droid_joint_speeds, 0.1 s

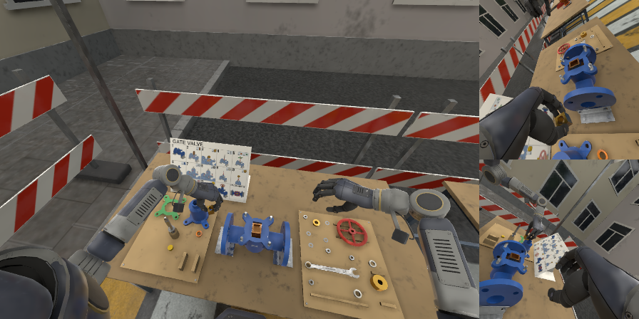R joints 70 40 -63 89 95 -79 -66, 475 -200 1048, 18 42 -89, 34 82 45, 40, tips 15 19 125, 21 74 126, 4 75 125, -12 75 122, -27 77 109. L joints 61 40 -76 85 70 -74 -56, 467 187 921, -2 0 -100, -38 92 0, 19, tips 16 -28 124, 23 -62 125, 6 -62 125, -10 -43 56, -22 -41 51. Torso joints 700. Base. Camera 114 13 1565, 70 12 -70, 17 -99 0

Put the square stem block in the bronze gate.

[0.00, 0.00, 0.00, 0.00, 0.00, 0.00, 0.00, 0.58, 0.000, 0.000, 0.000, 0.000, 0.000, 0.000, 0.000, 0.000, 0.000, 0.000, 0.000, 0.000, 0.000, 0.000, 0.000, -0.49, 0.04, -0.06, 0.23, -0.08, 0.01, 0.35, 0.96, -0.011, 0.007, -0.001, 0.000, 0.000, 0.000, 0.000, 0.000, 0.000, 0.000, 0.000, 0.000, 0.000, 0.000, 0.000, 0.001, 0.000, 0.000, 0.00]
